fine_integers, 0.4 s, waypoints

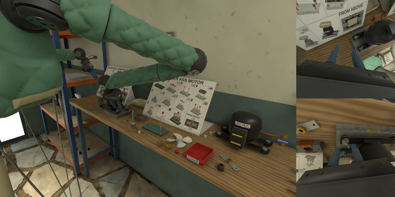R 563 -41 71, 49 5 -87, -10 100 0, 36. L 684 259 211, 30 -38 -87, -78 -62 0, 40. Base. Camera -228 -720 459, 83 47 -31, 49 -87 0
56316,-4098,7069,-1291,26194,329,3619,68409,25852,21050,25669,-12352,6634,3976,0,0,0

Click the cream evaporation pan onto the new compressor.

56475,-8146,10661,1674,27125,-327,3619,71808,15589,22737,24561,-14860,5355,6673,-7,-6,1
